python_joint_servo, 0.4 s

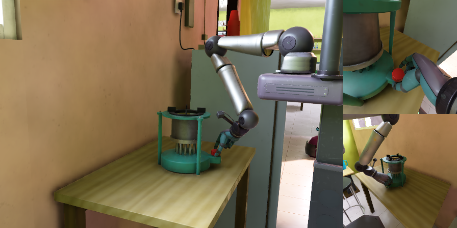R joints 16 91 8 125 19 -85 41, 361 -60 73, 42 15 -89, 46 -88 7, 33, tips 15 14 124, 15 80 126, 6 44 74, -10 41 66, -21 39 59. Torso joints 891. Base. Camera -120 1161 470, 50 -85 -18, -86 -51 2
arm.servo_j([0.275, 1.595, 0.145, 2.181, 0.325, -1.479, 0.715])
arm.gripper.move(0.033)
arm.move_thumb(0.015, 0.014, 0.124)
arm.move_index(0.015, 0.080, 0.126)
arm.move_middle(0.006, 0.044, 0.074)
arm.move_ring(-0.010, 0.041, 0.066)
arm.move_little(-0.021, 0.039, 0.059)
torso.move(0.891)
base.move(0.000, 0.000, 0.000)

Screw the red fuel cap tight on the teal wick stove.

arm.servo_j([0.092, 1.511, -0.230, 2.182, -0.218, -1.343, 0.476])
arm.move_thumb(0.015, 0.013, 0.124)
